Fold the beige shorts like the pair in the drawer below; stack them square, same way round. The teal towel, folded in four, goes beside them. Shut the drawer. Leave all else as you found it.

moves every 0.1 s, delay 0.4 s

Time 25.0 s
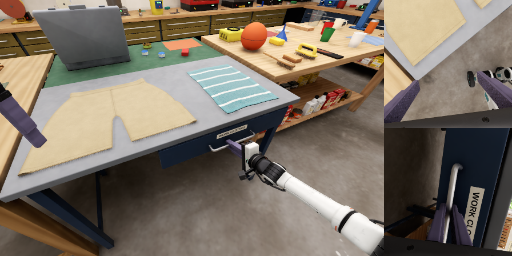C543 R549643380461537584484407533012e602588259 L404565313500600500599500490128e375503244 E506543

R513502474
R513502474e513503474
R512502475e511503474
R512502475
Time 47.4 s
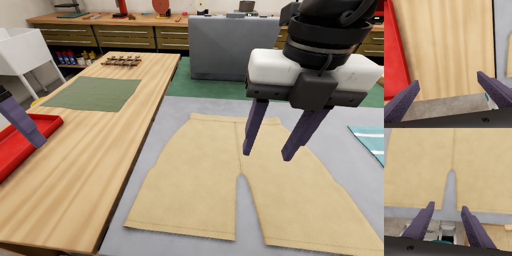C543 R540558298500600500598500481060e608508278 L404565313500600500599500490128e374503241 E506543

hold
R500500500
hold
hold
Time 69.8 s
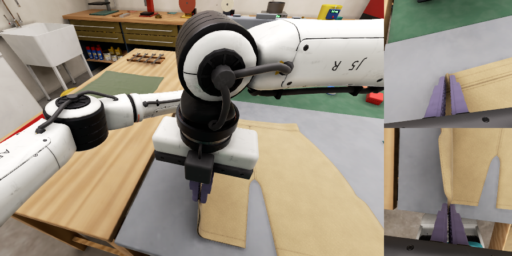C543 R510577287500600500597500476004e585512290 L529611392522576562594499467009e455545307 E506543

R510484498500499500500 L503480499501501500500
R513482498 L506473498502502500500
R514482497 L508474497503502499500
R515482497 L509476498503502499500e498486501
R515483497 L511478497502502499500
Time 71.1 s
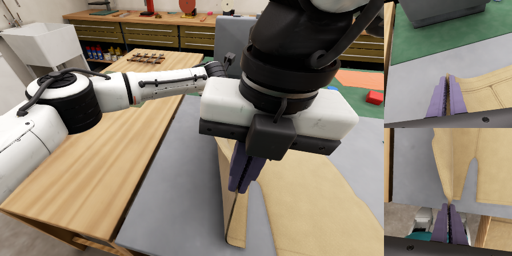C543 R526559283499600500597501477004e601506281 L540588388528570566592499461007e455535307 E506543

R523491496e519493481 L520487495503502499500
R524491495e520491478 L520488494503502499500e513493497
R524492494e519496480 L521490494502502499500e515494496
R523494495 L520492495502502499500e516497497
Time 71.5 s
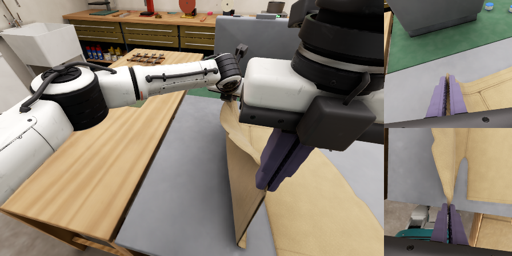C543 R536554281499600500597501477004e609506275 L548581386531567567591500459007e460532306 E506543

R514497497 L512496497
R504499499 L504499499
hold
R500500500500500499500
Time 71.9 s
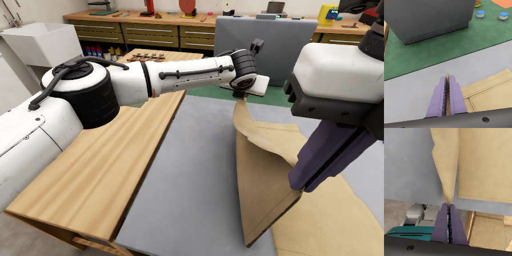C543 R547551279499600500597501477004e618504267 L557576383534564569590500456007e466530305 E506543

hold
hold
hold
hold
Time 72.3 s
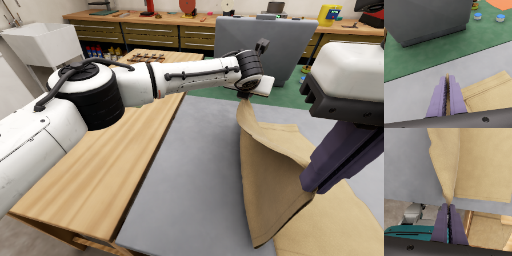C543 R548551279500600500597500477004e619505266 L558576383534564569590500456007e467530305 E506543

hold
hold
hold
hold
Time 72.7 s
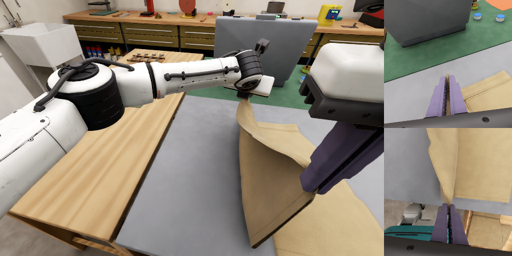C543 R548551279500600500597500477004e619505266 L558576383534564569590500456007e467530305 E506543

hold
hold
hold
hold
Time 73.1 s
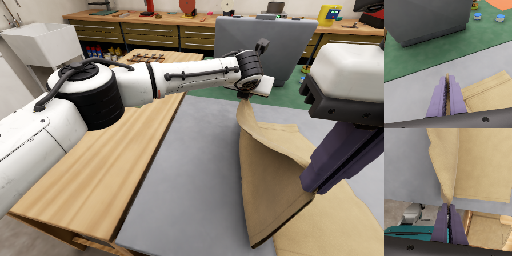C543 R548551279500600500597500477004e618505266 L558576383534564569590500456007e467531305 E506543

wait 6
L499500500
R499500501 B500500499
L499500501 B500500498
L498500501500499500500 B500500497
R499499500 L497500501 B500500496
R498499501 L496500501 B500500495
R498500501500499500500 L495499502 B500500494
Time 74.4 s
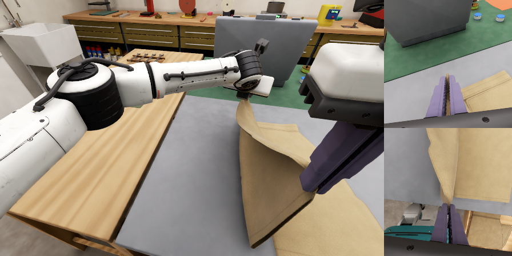C543 R548551279500600500597500477004e618504266 L557576383534564569590500456007e466531305 E506543

R498500501 L494500502500499500500 B500500493
R497500502500499500500 L494500501500498500500 B500500492
R497500502500498501500 L493500502 B500500491
R496500502 L490500503500499500500 B500500491
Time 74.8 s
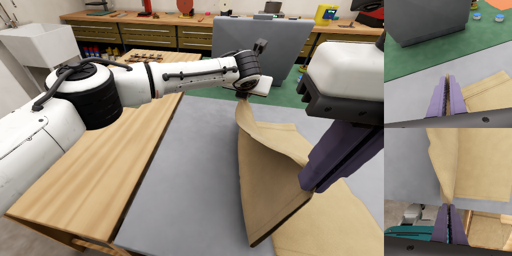C543 R547550279500600500597500477004e618504267 L556576383533564569590500457007e465530305 E506543

R496500503500499500500 L489500504500498500500 B500500490
R495500503500498500500 L488500503500498500500 B500500488
R495499503500498500500 L488500503500498500500 B500500487
R495499503500498500500 L486500504500498500500 B500500486
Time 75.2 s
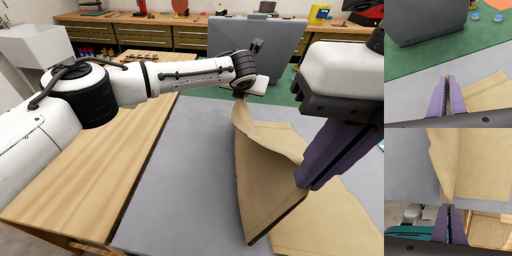C543 R546551280500600500598500479004e617504267 L553576384532564570591500458007e463530306 E506543

R494500503500497500500 L485500503500497500500 B500500485
R493500503501497500500 L483500504500497500500e488495501 B500500484
R493500504501497500500 L483500504501497500500 B500500484
R492499504500497500500 L481499504500497500500 B500500483
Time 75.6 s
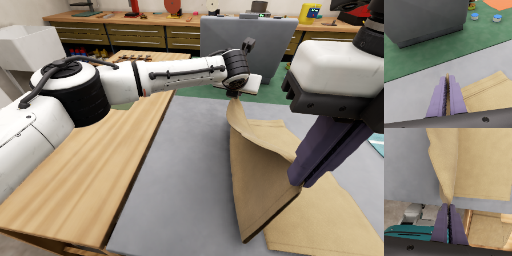C543 R544550281500600500598500482004e615504269 L547576386530564571592500461007e459530307 E506543

R491499504500497500500 L480499504500497500500 B500500482
R491500504500497500500 L478500504500496500500 B500500482
R491500504500497501500 L478500504500496501500 B500500481
R491500504500496501500 L478500504500497501500 B500500480
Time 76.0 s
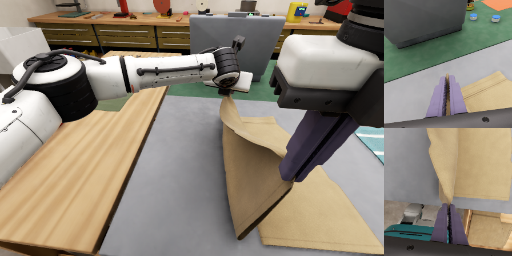C543 R541549283500600500599500487004e612503272 L540575387527564572594500465007e453528308 E506543

R491500504500496500500 L477500503500496500500 B500500479
R490500504500497500500 L475500503500496500500 B500500479
R489500504500496500500 L475500503500496500500e483496499 B500500479
R489500504500496500500 L474500502500496500500 B500500478
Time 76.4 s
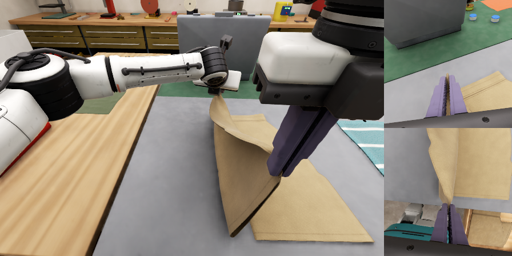C543 R537549285500600500600500492004e608503274 L530575389523564574596500471007e447528308 E506543

R489500504500496500500 L473500502500496500500 B500500477
R488500504500496501500 L472500502500495500500 B500500477
R488500504500496501500 L472500501500495500500 B500500477
R488500504501495500500 L472500501500496500500 B500500477
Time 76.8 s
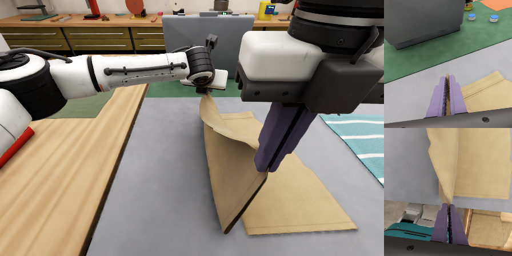C543 R532550287500600500600500498004e604502277 L519576391518564575597500477007e439528308 E506543

R487500503501495500500 L471500501500495500500e482496496 B500500476
R487499503500496500500 L471500500500495500500 B500500476
R488500503500496500500 L471499499500496500500 B500500476
R487500503500495501500 L470500498500495500500 B500500476
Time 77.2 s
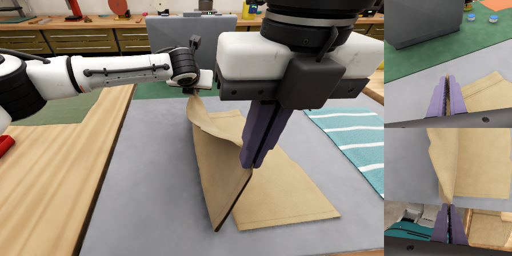C543 R527550289500600500600500505004e599502280 L506576391513564576599500483007e430528307 E506543

R486500503500495501500 L470500498500495501500 B500500475
R487499502500495500500 L470500497500495501500 B500500475
R487500502500495500500 L470500497500495500500e481497492 B500500476
R486500502500495500500 L469500496500495500500e481495491 B500500476
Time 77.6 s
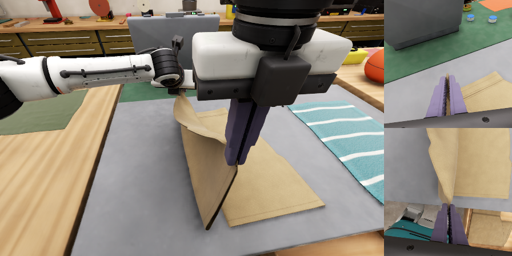C543 R521550290500600500599500512004e593502282 L493576391508564577600499490007e422528305 E506543

R486500502500495500500 L469500496500495500500 B500500476
R487499502500496501500 L470500495499495500500 B500500476
R487499501500496501500 L471500495499495500500 B500500476
R487500500501495500500 L471500494500495500500 B500500476
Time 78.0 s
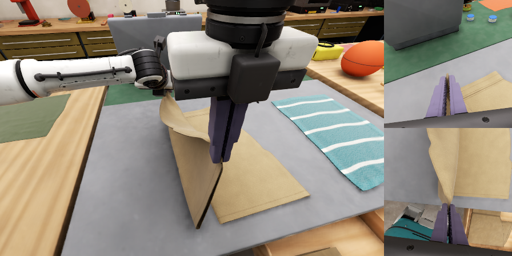C543 R515550291500600500598500520004e587502284 L480576390502564577600500498007e413527301 E506543

R486500501501495500500 L471500494500495500500 B500500476
R486500500500496500500 L471500493500495500500 B500500477
R487500500500496500500 L471500492500495501500e483499488 B500500478
R487500500500495500500 L472500492500495501500e484498488 B500500478
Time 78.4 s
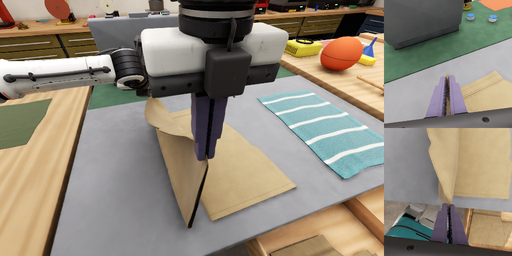C543 R509550292500600500596500527004e582501286 L466575387496564577600499506007e405527297 E506543

R487500500500495500500 L473499492500495500500e485499488 B500500478
R488500500500496501500 L474500492500496500500e485499487 B500500479
R489500499500496501500 L474500492500496500500 B500500480
R489499499500496500500 L475500491500496500500 B500500480
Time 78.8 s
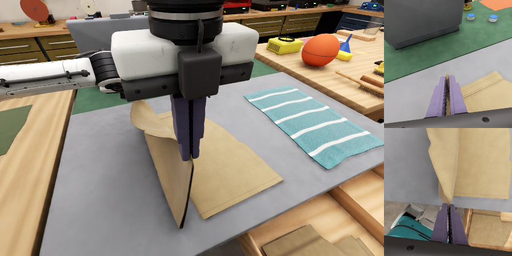C543 R503550292500600500594500534004e575501287 L454576384490564576599500513007e398527292 E506543

R488499499500496500500 L476499491500496500500 B500500480
R489500498500496500500 L477500491500496500500 B500500481
R489500498500496500500 L478500491500495501500 B500500482
R489500499500496500500 L478500490500496501500 B500500483
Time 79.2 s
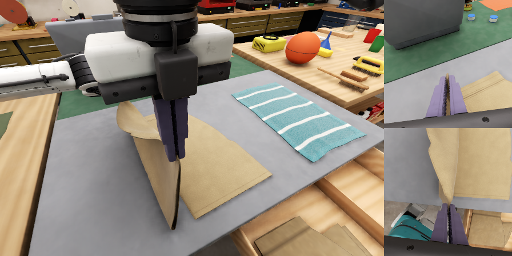C543 R498550292500600500591500541004e570501288 L442576380485564575598499520007e391527286 E506543

R490500499500497500500 L479500491500496500500 B500500484
R491500498500497501500 L480501491500496500500 B500500485
R491499498500497501500 L482500491500497500500 B500500485
R492500498500497500500 L483500491500497500500 B500500486
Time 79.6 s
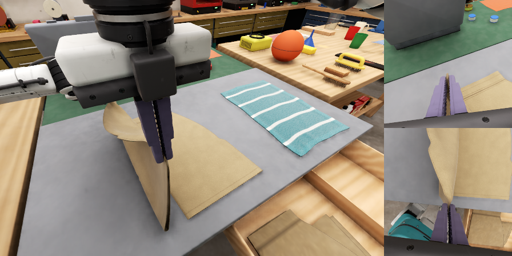C543 R492550291500600500589500546004e565501288 L432575376480564574597500526007e385528280 E506543

R492500498500497500500 L484500492500497500500 B500500487
R492500499500497500500 L484500492500497500500 B500500488
R493499499500497500500 L485500492500497500500e494498490 B500500489
R494499498 L487500493500497500500 B500500490
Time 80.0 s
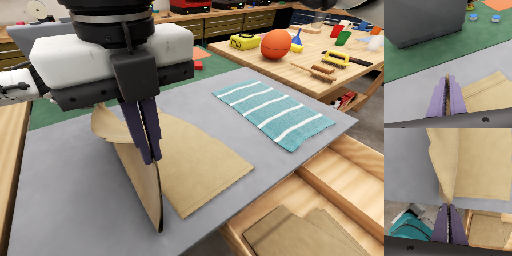C543 R488550290500600500586500551004e561501288 L423576372476564573595500531007e381529274 E506543

R494500498500498500500 L488499494 B500500491
R494501499500498500500 L489500494500498500500 B500500492
R495500499500498500500 L490500494500498500500 B500500493
R496499499 L491500495 B500500494
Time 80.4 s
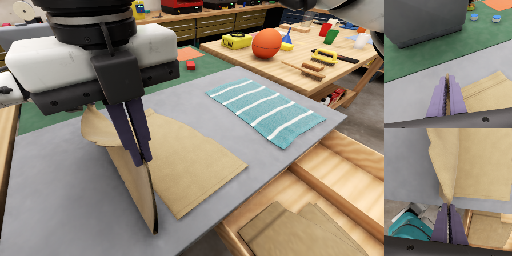C543 R485550290500600500584500555004e558501288 L416576368473564572594499535007e378529270 E506543

R496499498500499501500 L492499496500499501500 B500500495
R496500498 L494500496500498500500 B500500496
R498500499500499500500 L495500496 B500500497
R498500500500499500500 L496500497500499500500
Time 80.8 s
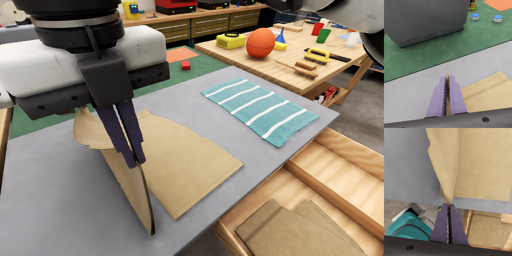C543 R483550289500600500582500557004e555501287 L411576366471564571593499538007e376530266 E506543

R498500499500499500500 L496500498
L497500499
R499500500 L498500499
hold
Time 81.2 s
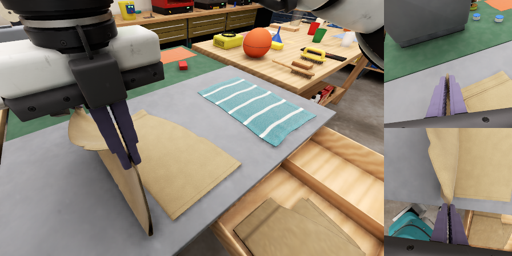C543 R481550289500600500581500558004e554501287 L409576364470564571592499540007e375530264 E506543

hold
hold
hold
hold
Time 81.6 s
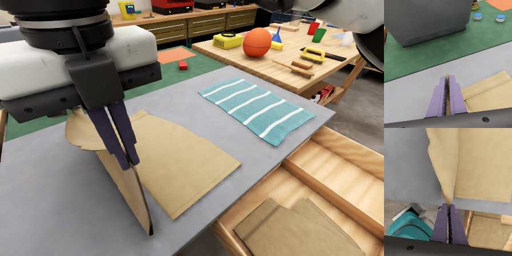C543 R481550289500600500581500559004e554501287 L408576363470564571592500540007e375531263 E506543

hold
hold
R517500512497500504500e527498502 L510494509499498500500
R535501524494500508500e550505506 L519490517497496499500
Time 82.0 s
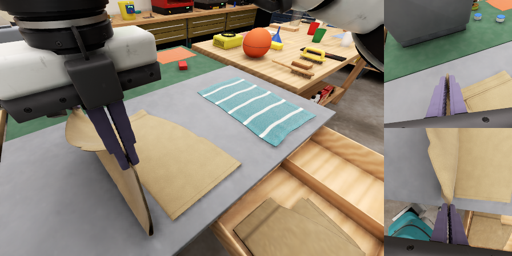C543 R481550289500600500581500559004e554501287 L408576363470564571592500540007e375531263 E506543

R542504529493500510500e555517508 L526492521497495499500
R539508527493500509500 L526497522498496499500
R536512525493500508500 L524501521498496499500
R535515525494500508500 L524504520498496499500
R534518524494500508500 L525507520498497499500
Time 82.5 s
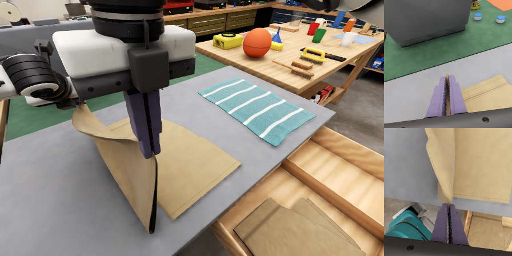C543 R493551297490599493580512559004e570504289 L414573369467567567590500544007e381528274 E506543

R532520523494500508500 L524510519499497499500
R530523521494500508500 L522513518499497499500
R529526520494500508500 L520515518498497499500
R527528519494500508500 L519517516498497499500
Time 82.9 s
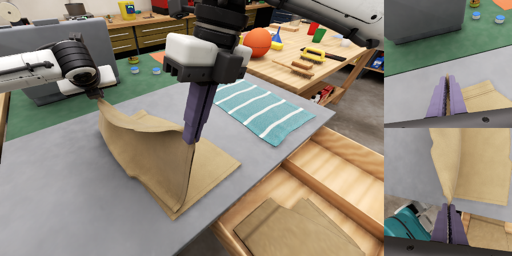C543 R509558308477596483577528557004e589516290 L426575379464569563587500550007e393527287 E506543

R524530517494501507500 L518519515499497499500e526504516
R522531515495501507500 L516520514499498499500
R520532514495500507500 L514520513499498499500
R518533513495500507500 L512522511499497499500
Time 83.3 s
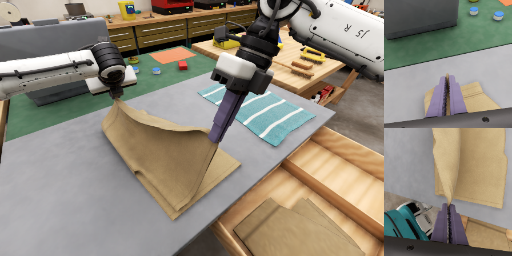C543 R522569317465590474572544553004e600528287 L435582386462572558584500554007e405530297 E506543

R516533511495500507500 L511523510499497499500
R513533509496500506500 L509523508499498499500
R511533507496500506500 L507523506499498499500
R509531506496500506500 L505522505499498499500
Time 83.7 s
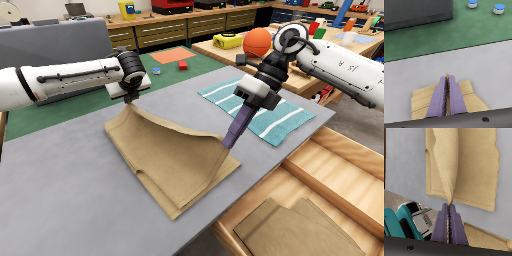C543 R531584323455583467567556549004e604539285 L442591392461574555581500558007e416533302 E506543

R507530505496500505500 L505521505499498499500
R505527503496500504500 L503519504499498499500
R504522502497500504500 L502516503499499499500
R502512501 L501509501
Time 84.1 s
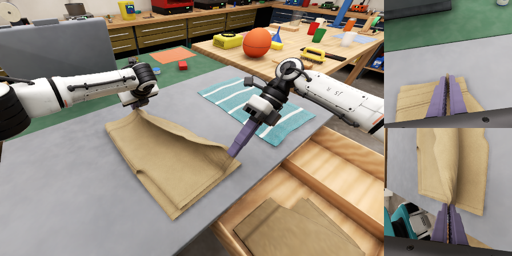C543 R536598327447576462561566545004e603548284 L445601395460575552579500561007e423539305 E506543

hold
R500500500
hold
hold
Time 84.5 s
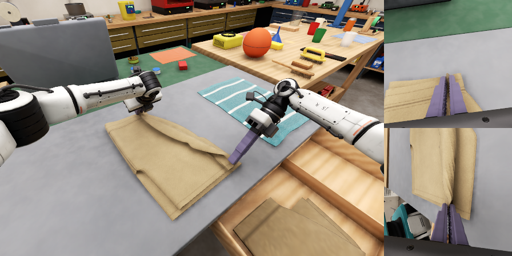C543 R538608328443571458557571542004e599553285 L446608397460577550578500563007e427542305 E506543

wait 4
L500500500500499500500
hold
R499489499501500497500 L498493498500501500500e495493500
R497472497505500492500 L496482495501502501500e487486498
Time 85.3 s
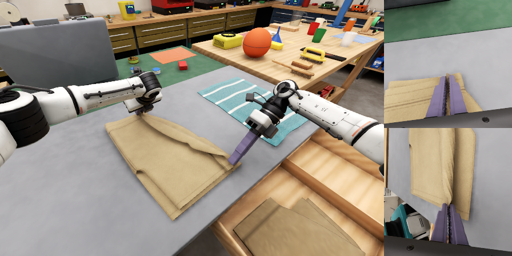C543 R538608328443571459557570542004e599553285 L446608397460576550578500563007e427542305 E506543

R494460494507500490500 L494474494502503501500
R491457492506500491500 L493474493502503501500
R488459490506500492500 L492475493501503501500
R486460488506500492500 L491475493501503501500
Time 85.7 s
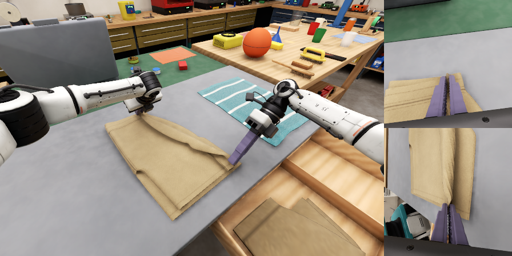C543 R537604328446574460560568543004e602549284 L445606396460576551578500562007e424539305 E506543

R483461486505500492500 L490476491502503501500
R480463484505499492500 L488478490502503502500
R478465482506499492500e488470506 L486480489501503502500
R476467481506500491500 L485481488501502501500
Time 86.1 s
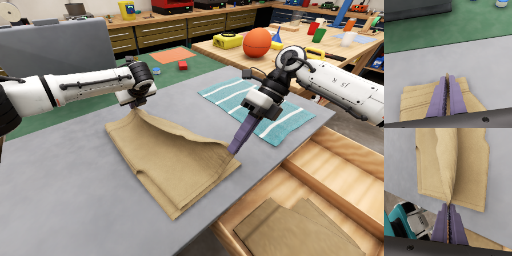C543 R533586324457585469569553550004e605538284 L442594393461574554581500558007e416534302 E506543

R474470479506500491500 L484483486502502501500e479490487
R472473478506500492500 L483484486502503501500
R470476477506500492500 L482486486501503501500
R469479476506500492500 L482487485501503501500
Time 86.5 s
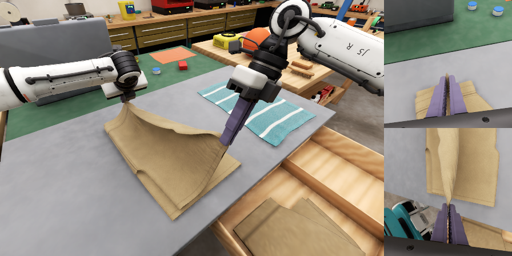C543 R524569317469592477575539554004e600525287 L437584388462572558584500555007e406530297 E506543

R468483475506500492500 L481490484502503501500
R467485474506500492500 L480492484502503501500
R466489473506500492500 L479494484501503501500
R465493473505500492500 L479496483501503501500
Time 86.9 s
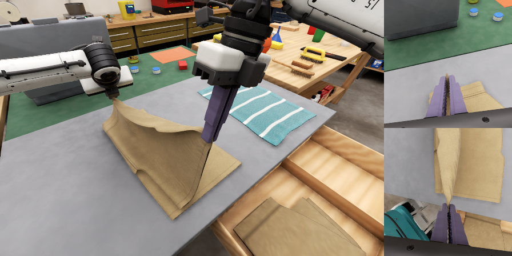C543 R511557307482597486579523557004e588512289 L429577382464570562586500551007e395527290 E506543

R481498485503500495500 L487499490501501501500
R507505504499500501500 L500503500500499500500
R526509518496500506500 L511506508498498500500
R531512522494500508500 L516506513498497500500e517495519
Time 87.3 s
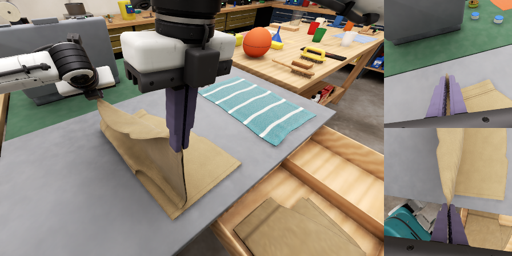C543 R496551295495600496581507558004e569502289 L420574374466568565589499546007e385527279 E506543

R530514522494500508500 L517507514499497500500
R530517521495500507500 L517508514499497499500
R531519522494500507500 L518512514498497499500
R532521524494500508500 L519514515498497499500
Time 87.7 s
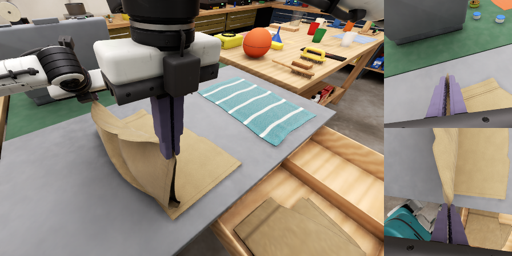C543 R499554297492599494581511558004e579507290 L421575375465568564588500547007e388527283 E506543

R532524524494500509500 L518515515499497499500
R530527522493500509500 L517516514499497499500
R527530520493500509500 L516518513498497499500
R525533518494500509500 L515520513498497498500
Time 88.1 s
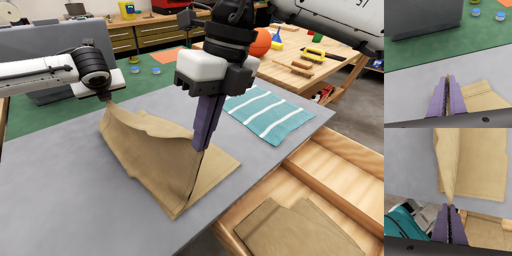C543 R513562307480597484578526556004e595520288 L429580381463570561586500552007e399529292 E506543

R523535516494500509500 L513520511499497498500
R520535514494500508500 L511521509499498499500
R516535512494500507500 L509521508499498499500
R513534509495500507500 L508521507499497499500e516507506
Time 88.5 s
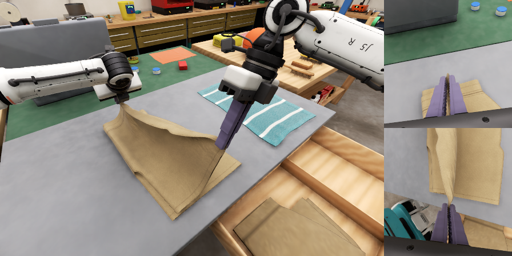C543 R526575317466590474573543553004e605533285 L436588387461573557583500556007e409532299 E506543

R510533507495500507500 L506519506499497499500e517506507
R509532506495501507500 L505519505499498499500
R506531504496500506500 L503518504499499499500
R504528503496500505500 L502517502499498500500
